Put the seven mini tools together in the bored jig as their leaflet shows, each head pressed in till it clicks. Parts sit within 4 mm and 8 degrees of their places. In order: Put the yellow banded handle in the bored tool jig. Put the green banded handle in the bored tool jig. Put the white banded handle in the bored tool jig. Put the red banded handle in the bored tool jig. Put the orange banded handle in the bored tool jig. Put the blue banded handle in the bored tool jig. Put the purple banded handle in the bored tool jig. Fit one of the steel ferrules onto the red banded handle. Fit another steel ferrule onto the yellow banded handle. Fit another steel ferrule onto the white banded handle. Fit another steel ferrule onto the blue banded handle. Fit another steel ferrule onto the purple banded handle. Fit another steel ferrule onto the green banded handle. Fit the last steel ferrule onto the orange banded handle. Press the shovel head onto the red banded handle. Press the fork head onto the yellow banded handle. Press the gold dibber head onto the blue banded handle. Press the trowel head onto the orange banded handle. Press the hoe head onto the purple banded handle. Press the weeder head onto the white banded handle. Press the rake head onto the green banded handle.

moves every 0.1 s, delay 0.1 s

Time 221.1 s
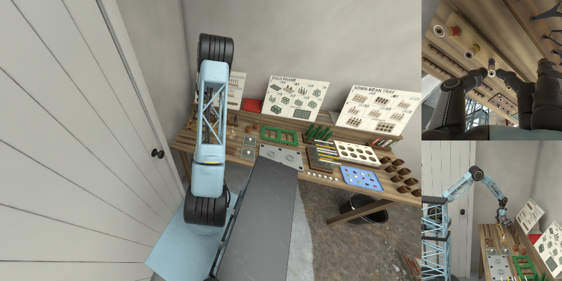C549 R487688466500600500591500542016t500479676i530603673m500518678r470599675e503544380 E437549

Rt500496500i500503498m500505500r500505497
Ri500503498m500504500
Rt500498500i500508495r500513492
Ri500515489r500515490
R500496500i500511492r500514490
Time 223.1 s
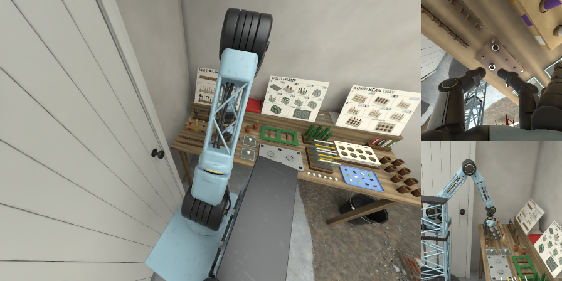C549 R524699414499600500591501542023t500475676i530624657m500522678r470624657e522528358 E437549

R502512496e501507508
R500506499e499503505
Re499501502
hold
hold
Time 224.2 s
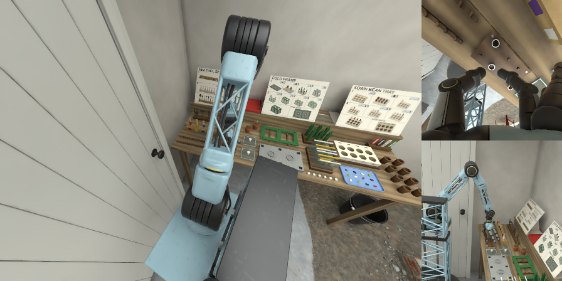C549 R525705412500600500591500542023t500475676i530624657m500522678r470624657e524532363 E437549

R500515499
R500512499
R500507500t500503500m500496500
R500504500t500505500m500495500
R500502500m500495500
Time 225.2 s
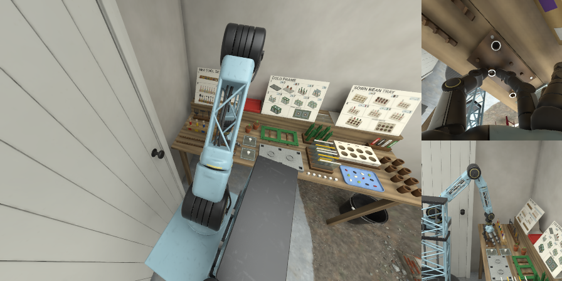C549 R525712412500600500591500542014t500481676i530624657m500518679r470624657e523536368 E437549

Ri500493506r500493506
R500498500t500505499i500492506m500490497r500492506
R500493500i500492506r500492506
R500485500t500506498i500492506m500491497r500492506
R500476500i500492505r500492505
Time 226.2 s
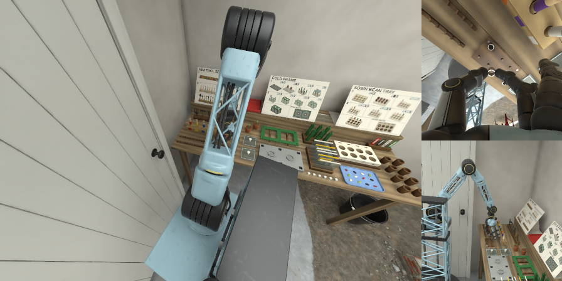C549 R526692419500600500591500542012t500480676i530603673m500516678r470602673e523526356 E437549

R507473557e504510513
R507482556i500497501r500499500e504516520
R507489552i500496501r500497501e504518523
R505496540e504516521
R503501524i500498501r500496501e503511514
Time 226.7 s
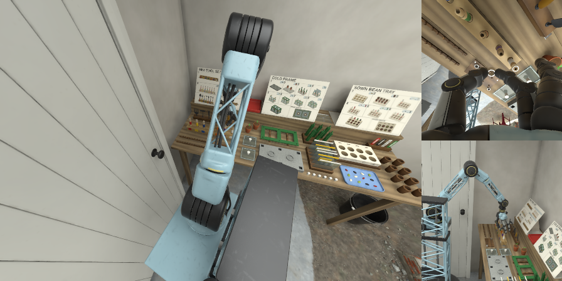C549 R529678447500600499591501542012t500480676i530596675m500516678r470598675e524531362 E437549

R501503511e501506507
R500502505e500503503
R500501502e500501501
R500501501
hold
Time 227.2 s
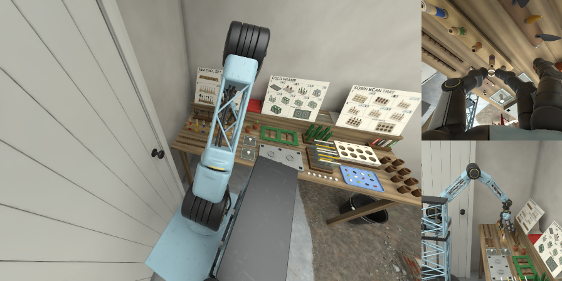C549 R530679454500600500591501542012t500480676i530594676m500516678r470594676e525535366 E437549

hold
R501508500
R501515500
R500515501
R500509501
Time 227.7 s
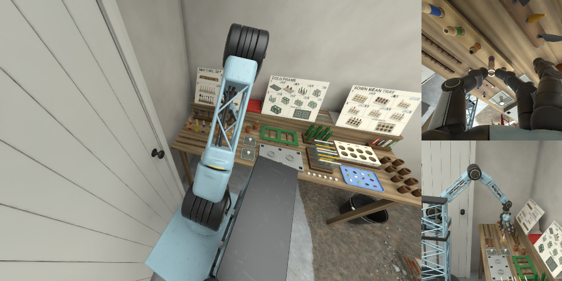C549 R530683454500600500591501542012t500480676i530594676m500516678r470594676e525537368 E437549

R500506499
R500506499
R500508500
R500509500
hold
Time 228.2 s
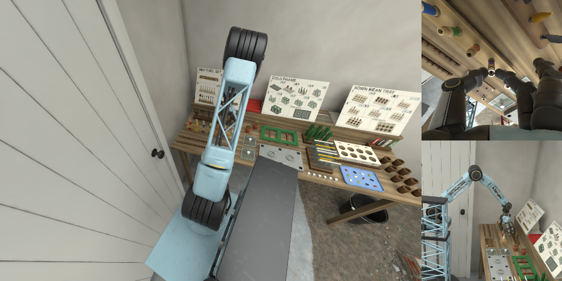C549 R530687454500600500591500542012t500481676i530594676m500516678r470594676e526539370 E437549

hold
R500500499
hold
hold
R500500500
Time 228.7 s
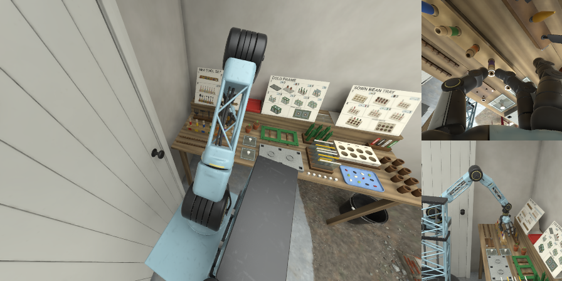C549 R530688454500600500591500542012t500481676i530594676m500516678r470594676e526539371 E437549

Rt500503499m500496499
Rt500500499m500499500
Rt500499500m500501500
Rt500499500
Rt500499500m500501500
Rt500499500i500502499m500501500r500502499
Rt500495500i500504498m500505500r500504498
Rt500496500
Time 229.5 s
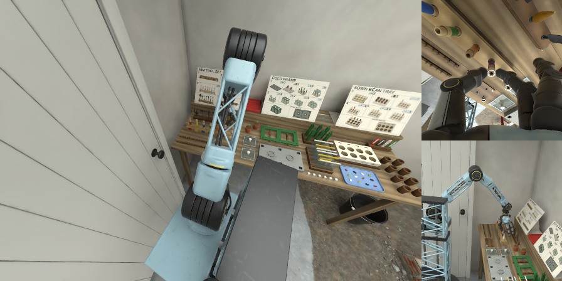C549 R530688454500600500591500542016t500479676i530595676m500518678r470594676e526539371 E437549

Ri500511494r500511495
Rt500499500i500516491r500514492
R500497500i500516490r500519488
R500491500i500514491r500517488
R502489494i500511492r500513491
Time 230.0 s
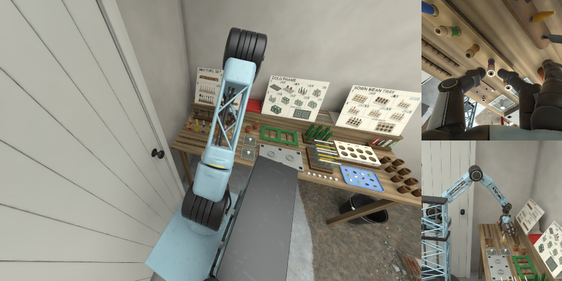C549 R530688454500600500591500542025t500475676i530611667m500523678r470610667e526539371 E437549

R505491484i500509493r500508494
R509496470500498500500e507486481
R513501457500496500500i500503497e510484476
R516508448500495500500e510484475
R517513443500495500500i500501499e511486475
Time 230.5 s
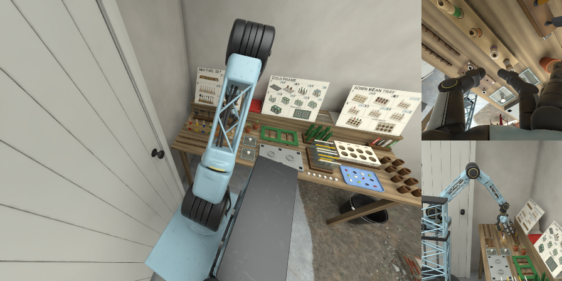C549 R534685442500600500590500544025t500475676i530623658m500523678r470624658e528533362 E437549

R517517442500494500500
R517520442499494500500
R516523448499494500500
R513526457499496500500
R509524470499497500500
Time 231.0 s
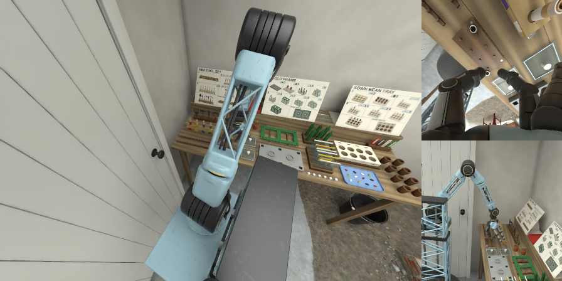C549 R543695413500600501584500554025t500475676i530625657m500523678r470624657e534527352 E437549

R504518484
R502511494
R501505498500500500500
R500502499
hold
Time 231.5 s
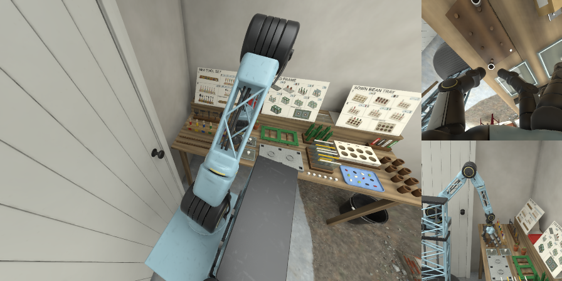C549 R546703404500600500583500556025t500475676i530625657m500523678r470624657e537530354 E437549

hold
R499505500
R499510499
R499515499
R500516499
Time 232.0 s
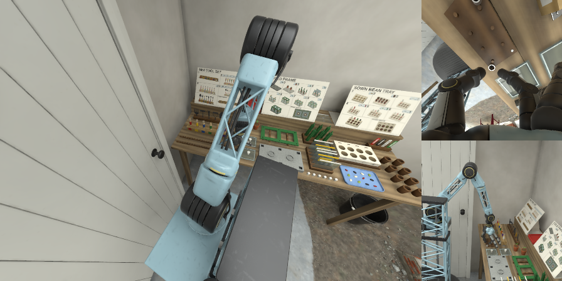C549 R546705404500600500583500556025t500475676i530625657m500523678r470624657e537532356 E437549

R500513500
R500509500t500502500m500497500
R500505500t500505500m500494500
R500503500
R500502500t500505500m500494500
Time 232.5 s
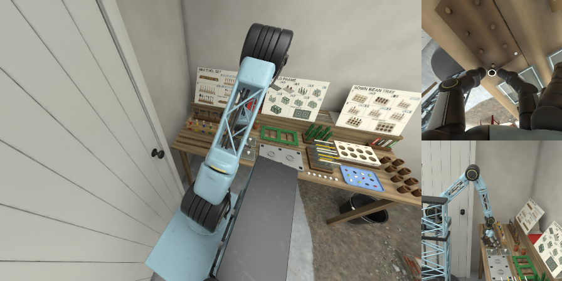C549 R546712403500600500583500556021t500476676i530625657m500521679r470624657e538535361 E437549

Rt500505500m500494500
Rt500501500m500498499
Rt500503498i500497502m500493497r500498502
Rt500505498i500493506m500490496r500493506
Rt500505498i500492506
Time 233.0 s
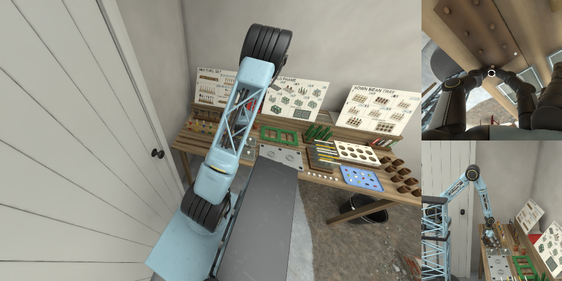C549 R546712403500600500583500556014t500480676i530623658m500517678r470623658e538536361 E437549

R500500499t500505498i500492506r500492506
R500495499i500492506r500492506
R499488500i500492505r500492506e501493490
R498480501i500492505r500492505e499488484
R497473504i500492505r500492505e495484481
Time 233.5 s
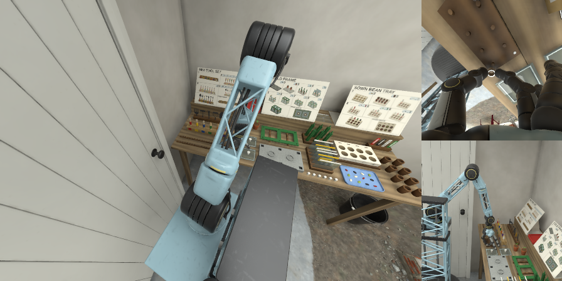C549 R545709403500600500583500556013t500480676i530610668m500516678r470611668e538534359 E437549

R491465513i500492504r500492505e489482480
R482459524i500492504r500492505e483482482
R474461535i500493504e480487491
R469467542e480494501
R466474546i500496503r500499500e482500509
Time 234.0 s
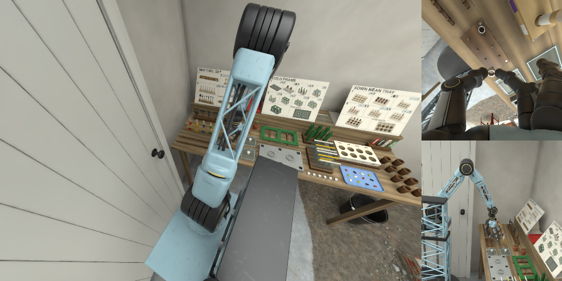C549 R537689415500600500583500556013t500480675i530599674m500516678r470600675e531525350 E437549

R464479548e483504515
R463483549e484508520
R462487550i500498501r500497501e485512523
R462490550e485515525
R462493549e485517527
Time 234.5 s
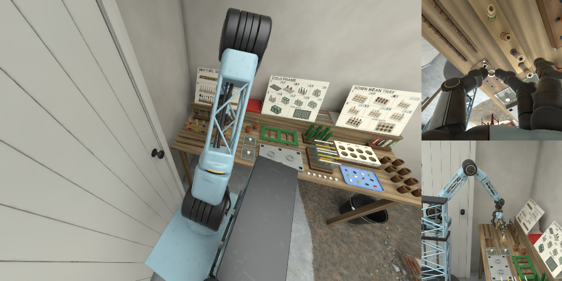C549 R517680441500600499583500556013t500480675i530595676m500516678r470597675e521528359 E437549

R466496545r500498501e486517526
R471499538e488517523
R481502525
R489503514
R496502506
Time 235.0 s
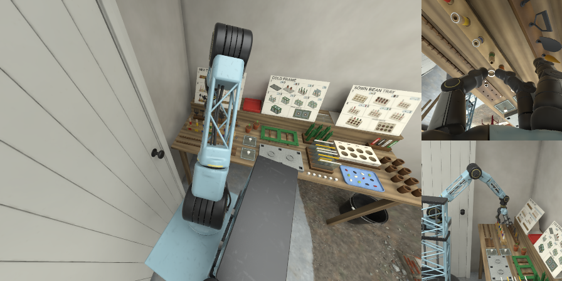C549 R502679461500600499583500556013t500480675i530595676m500516678r470595676e515537371 E437549

R499501502
R499500501
hold
hold
hold
R500508500
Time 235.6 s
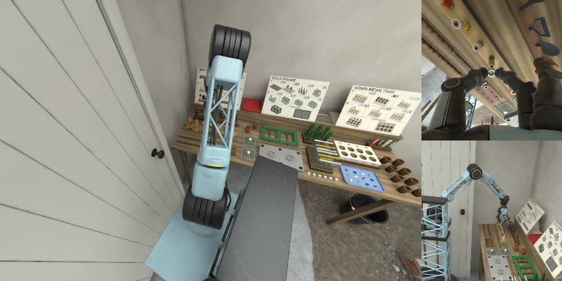C549 R501679462500600500583500556013t500480675i530595676m500516678r470595676e514538373 E437549

R499515500
R499515500
R499509500
R500506499
R500507500
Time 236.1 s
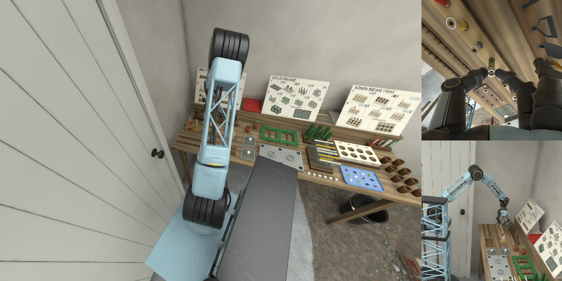C549 R501684462500600500583500556013t500480675i530595676m500516678r470595676e514540375 E437549

R500509500
R500509500
hold
hold
R500500499
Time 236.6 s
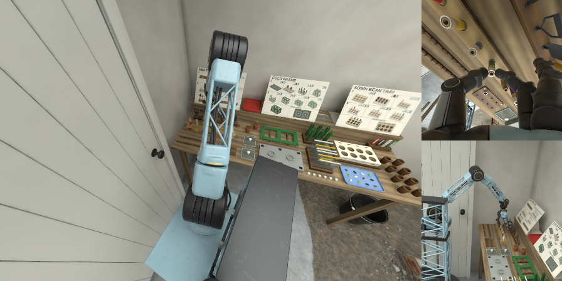C549 R501688463500600500583500556013t500480675i530595676m500516678r470595676e514542377 E437549

hold
Rt500504499m500494498
Rt500501499m500498499
Rt500499500m500501500
hold
Rt500499500m500501500
Rt500499500m500501500
Rt500496500m500503500
hold
Rt500498500i500508496m500503500r500508496
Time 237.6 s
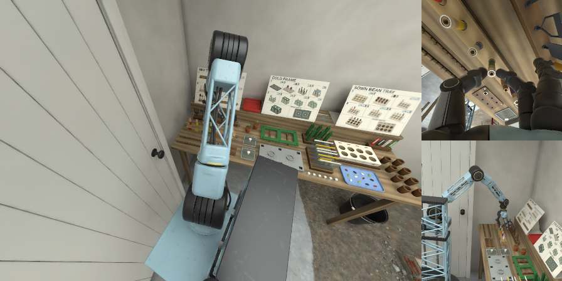C549 R501688462500600500583500556018t500478676i530595676m500519678r470595676e513542377 E437549

Ri500517491r500517491
R500499500i500517490r500519489
R500494500i500515490r500516489
R500489498500502500500i500512491r500512491
R503489492500508500500t500499500i500511491r500510492
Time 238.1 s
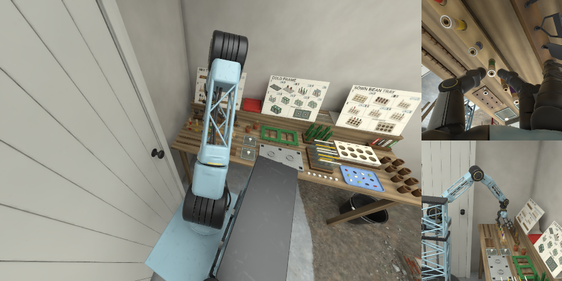C549 R501687462500600500583500556023t500476676i530613667m500522678r470614666e513542377 E437549

R508493485500514500500e500489489
R512498478500524500500i500504496r500503497e498487487
R515503472499532500500r500502498e494487487
R514506471499537500500e490488489
R514508472500540500500i500501499e488490490
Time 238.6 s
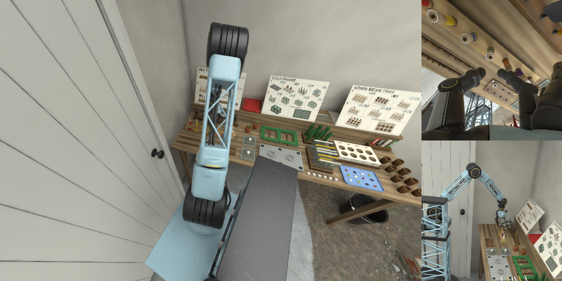C549 R505685453500600500597500525024t500475676i530624658m500522678r470624658e512536371 E437549

R514509474500542500500e487492492
R513510475499542500500e487494494
R512511476499541500500e487496497
R513513475499541499500e488497498
R513515474499541499500
